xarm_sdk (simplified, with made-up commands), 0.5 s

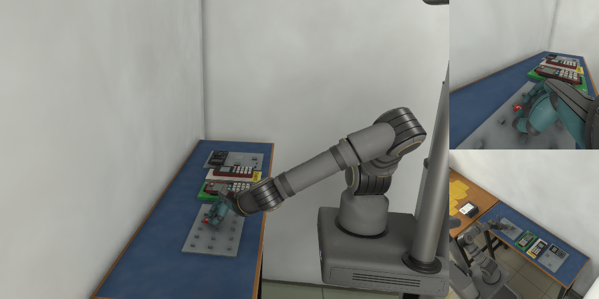R 477 168 13, 66 13 -74, 21 -98 2, 7, tips 15 25 91, 15 54 92, 5 36 62. Base. Camera 277 1026 538, 17 -92 -35, -98 -18 0
arm.set_servo_cartesian([476.5, 167.7, 12.7, 178.4, -42.1, 13.5])
arm.set_gripper_position(76)
arm.move_thumb(14.5, 25.0, 90.7)
arm.move_index(14.7, 53.7, 92.1)
arm.move_middle(5.5, 36.1, 61.8)
base.move(0.0, 0.0, 0.0)

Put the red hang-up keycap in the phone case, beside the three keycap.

arm.set_servo_cartesian([481.5, 169.0, 11.2, 178.3, -40.5, 15.3])
arm.set_gripper_position(63)
arm.move_thumb(14.5, 27.6, 90.8)
arm.move_index(15.2, 50.6, 92.1)
arm.move_middle(5.5, 36.2, 62.0)
